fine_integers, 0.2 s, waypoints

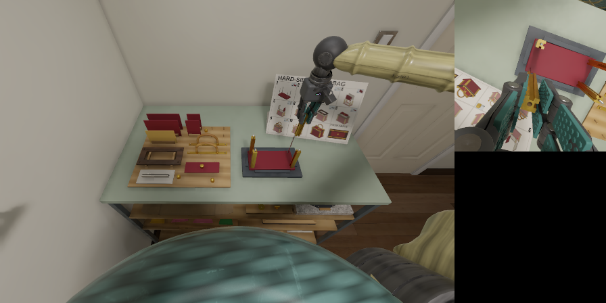R 617 -399 264, 0 -1 -100, 15 99 -1, 17. Base. Head -10 51. Camera 125 -14 730, 62 -11 -78, -17 -99 0
61660,-39924,26398,2291,31309,-221,1725,0,0,0,-1733,8891

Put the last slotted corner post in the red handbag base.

61896,-39937,26350,2287,31307,-216,46,12,1,2,-1730,8890
